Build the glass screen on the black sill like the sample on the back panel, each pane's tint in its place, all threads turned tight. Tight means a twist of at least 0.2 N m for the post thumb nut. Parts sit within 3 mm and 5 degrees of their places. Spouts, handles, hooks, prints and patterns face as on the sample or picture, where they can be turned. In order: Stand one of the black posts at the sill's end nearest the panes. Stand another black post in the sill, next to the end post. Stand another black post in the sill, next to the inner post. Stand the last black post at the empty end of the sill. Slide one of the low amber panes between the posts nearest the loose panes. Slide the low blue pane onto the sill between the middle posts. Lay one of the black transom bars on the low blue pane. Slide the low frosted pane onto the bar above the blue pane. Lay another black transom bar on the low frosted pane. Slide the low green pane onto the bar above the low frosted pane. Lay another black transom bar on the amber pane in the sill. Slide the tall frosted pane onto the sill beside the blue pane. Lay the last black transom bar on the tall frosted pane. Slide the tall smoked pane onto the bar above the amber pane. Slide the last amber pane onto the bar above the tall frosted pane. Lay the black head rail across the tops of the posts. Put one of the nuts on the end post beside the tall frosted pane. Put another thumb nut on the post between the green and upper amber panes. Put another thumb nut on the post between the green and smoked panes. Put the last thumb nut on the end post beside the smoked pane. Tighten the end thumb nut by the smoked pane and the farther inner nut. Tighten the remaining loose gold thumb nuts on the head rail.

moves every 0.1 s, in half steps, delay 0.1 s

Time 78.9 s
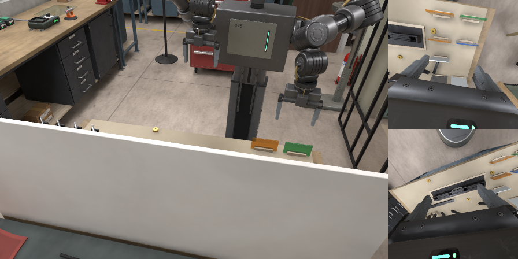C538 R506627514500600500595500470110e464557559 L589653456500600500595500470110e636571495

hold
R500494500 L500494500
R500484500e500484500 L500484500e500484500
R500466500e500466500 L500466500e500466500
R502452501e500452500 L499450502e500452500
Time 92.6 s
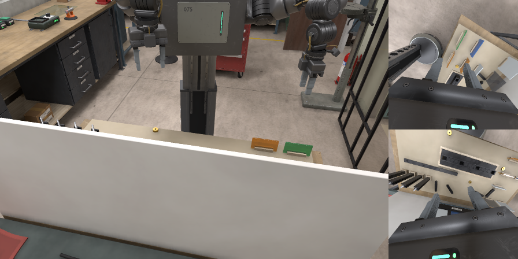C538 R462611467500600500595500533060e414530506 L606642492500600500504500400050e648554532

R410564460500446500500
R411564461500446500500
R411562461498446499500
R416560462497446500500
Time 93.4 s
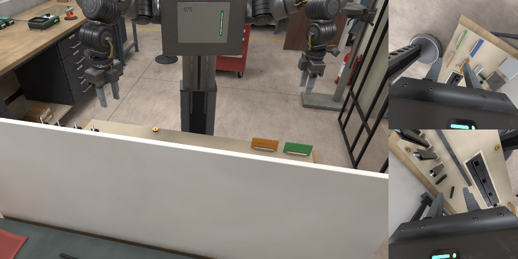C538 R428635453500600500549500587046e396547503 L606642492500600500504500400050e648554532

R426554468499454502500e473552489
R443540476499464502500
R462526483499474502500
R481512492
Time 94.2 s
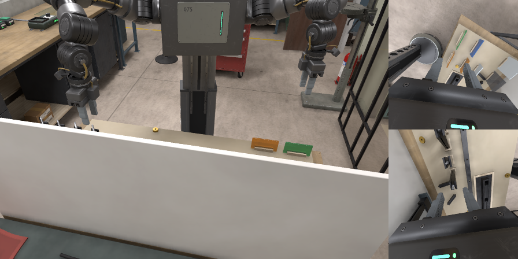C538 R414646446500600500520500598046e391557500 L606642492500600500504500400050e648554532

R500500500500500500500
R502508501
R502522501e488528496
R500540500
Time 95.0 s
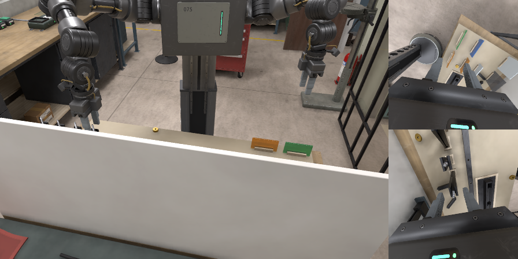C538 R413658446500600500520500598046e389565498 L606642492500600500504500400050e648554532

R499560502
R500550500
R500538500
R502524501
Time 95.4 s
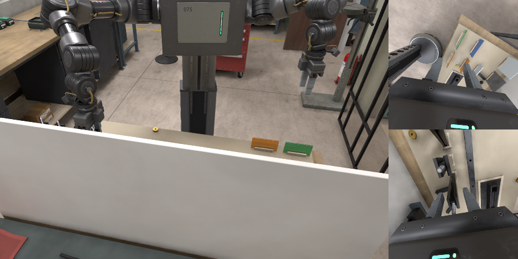C538 R413669446500600500520500598046e388573496 L606642492500600500504500400050e648554532

hold
hold
R500500500
R500500500500500500460
R500500500500500500460
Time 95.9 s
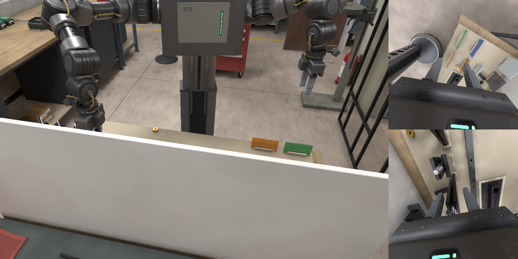C538 R414671446500600500520500598046e388575496 L606642492500600500504500400050e648554532

R500500500500500500460
R500500500500500500466
hold
hold
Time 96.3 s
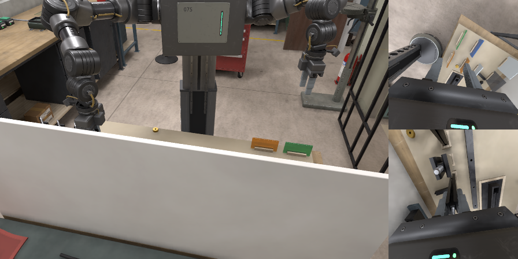C538 R414671446500600500520500598020e388575496 L606642492500600500504500400050e648554532

R500496500
R500490500
R500478500
R500468500
R500458500
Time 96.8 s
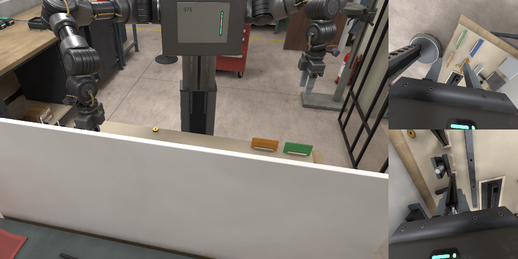C538 R413669446500600500520500598020e388575496 L606642492500600500504500400050e648554532

R502450501
R506438502
R515424504
R542426508
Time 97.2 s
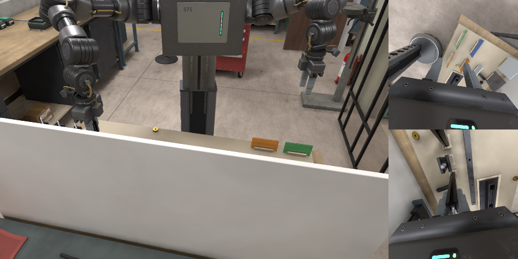C538 R414661446500600500520500598020e388570497 L606642492500600500504500400050e648554532

R580446514e532462492
R612470519e547472478
R625486519e556484470
R629494520e563492465
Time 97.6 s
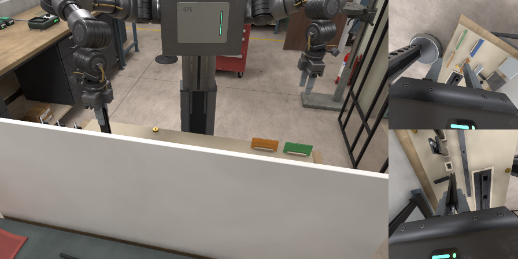C538 R426650448500600500520500598020e393563496 L606642492501600500504500400050e648554532

R628498521e568496464
R625498522e574492467
R627498523e586480471
R627496523e594478474
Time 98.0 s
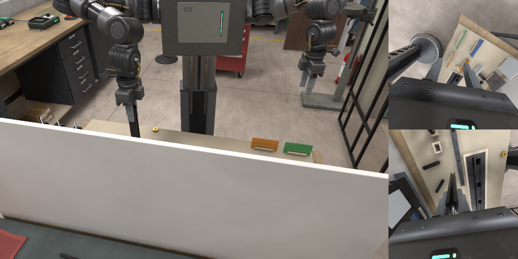C538 R451649452500600500520500598020e406561490 L606642492500600500504500400050e648554532

R628496521e597484477
R628496521e596494478
R626496520e599500481
R626498520e604502484
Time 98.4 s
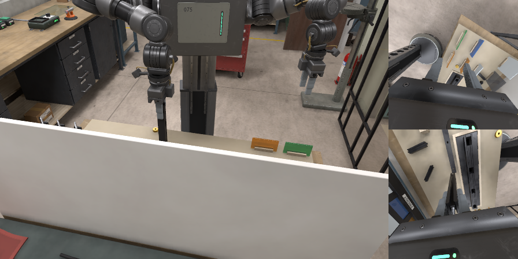C538 R475649456500600500520500598020e425558485 L606642492500600500504500400050e648554532

R627498523e607504490
R625496522e609504496
R625496522e612506503
R625498522e614506510
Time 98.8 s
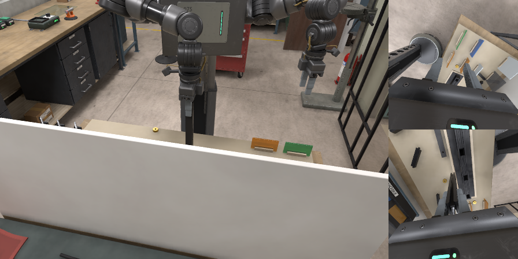C538 R499648460500600500520500598020e445559482 L606642492500600500504500400050e648554532

R625498522498500499500e616508517
R624496520e616510524
R618498518e615512531
R600498518
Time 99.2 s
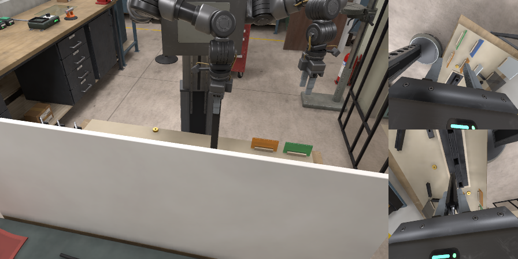C538 R523648464500600500520500598020e468561485 L606642492500600500504500400050e648554532

R576498513
R547498508
hold
hold
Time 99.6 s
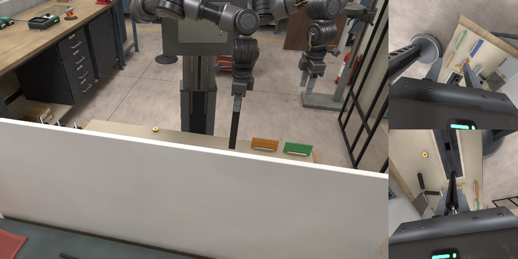C538 R539648466500600500520500598020e484563491 L606642492500600500504500400050e648554532

hold
hold
R500514500
R502530501
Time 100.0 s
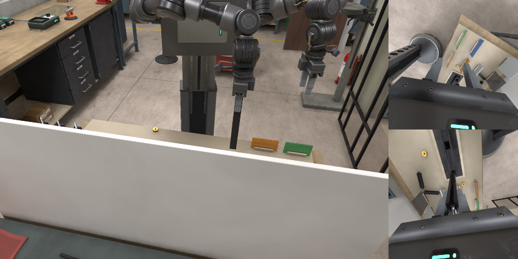C538 R539648466500600500520500598020e484563491 L606642492500600500504500400050e648554532

R500542500
R498544499
R497538500
R499532502
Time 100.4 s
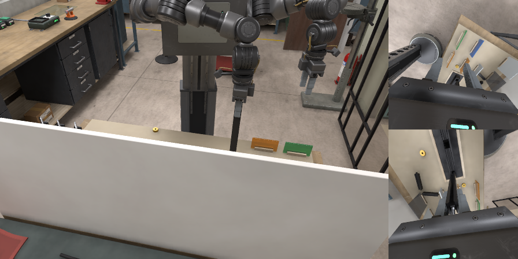C538 R540655466500600500520500598020e484567490 L606642492500600500504500400050e648554532

R499526502
R500528503
R500536500
R500542500499500502500
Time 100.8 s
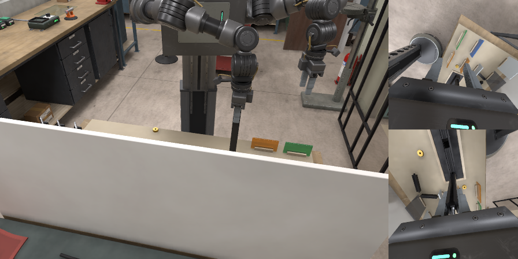C538 R539661466500600500520500598020e485572489 L606642492500600500504500400050e648554532

R498536499
R500526500
R500512500
hold
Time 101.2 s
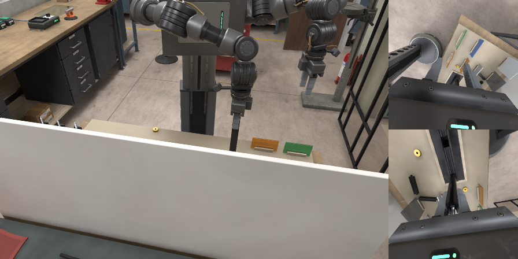C538 R540668466499600500520500598020e486577488 L606642492500600500504500400050e648554532

hold
hold
R498500499500500500520
hold
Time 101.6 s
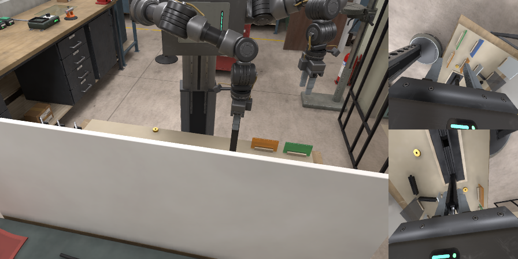C538 R540668466499600500520500598020e486577488 L606642492500600500504500400050e648554532

hold
hold
hold
hold
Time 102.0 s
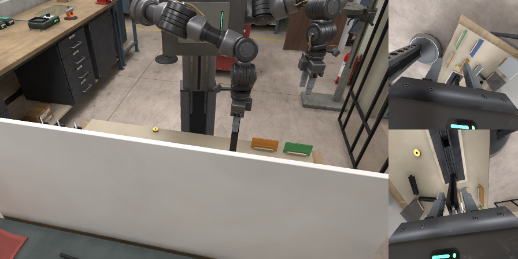C538 R539668466499600500520500598040e486577488 L606642492500600500504500400050e648554532

R499496502
R499480502
R500458500
R500426500e496444512
R496402499
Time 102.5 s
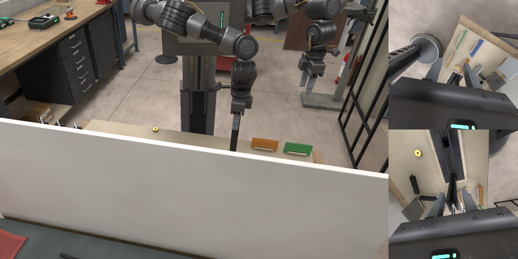C538 R539665466499600500520500598040e485575488 L606642492500600500504500400050e648554532

R480392500
R457402497
R422434490
R390466485502500501506e395448482
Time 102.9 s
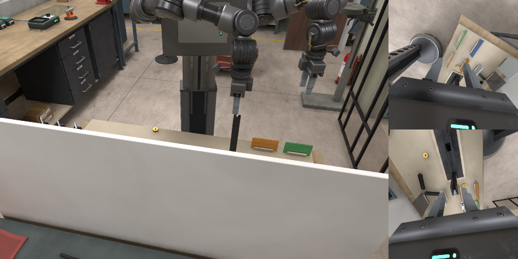C538 R536646466499600499520501598040e481561490 L606642492500600500504500400050e648554532

R374492483e384460480
R370500485e380472482
R371504486501500498500e377490482
R373504487e381492491
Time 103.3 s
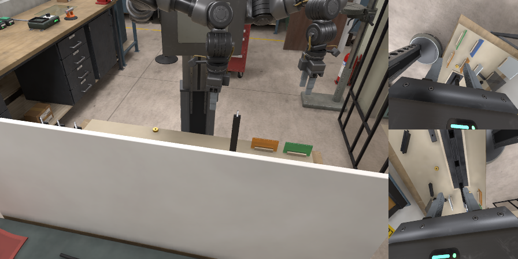C538 R514642463499600500520500598046e460554486 L606642492500600500504500400050e648554532

R371504486e384494499
R371504486e389494505
R371504483
R373504484
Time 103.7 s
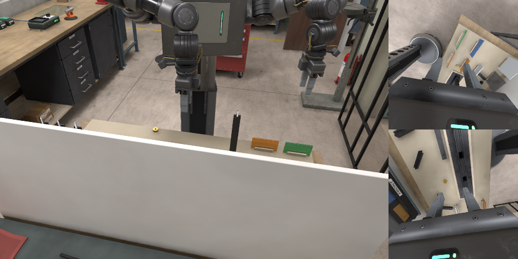C538 R490643461500600500520500598046e437552486 L606642492500600500504500400050e648554532

R373504484
R373502484
R370502485e407500531
R371502486e412500535
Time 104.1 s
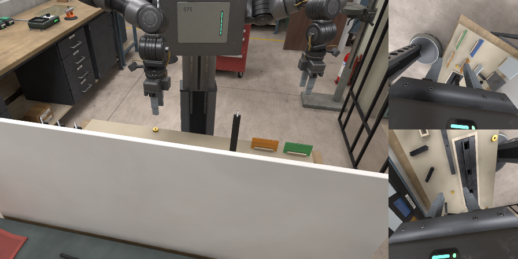C538 R466644458500600500520500598046e417553489 L606642492500600500504500400050e648554532

R373504487e419502536
R374504486e423508537
R373504484e428508537
R371504483e433510537
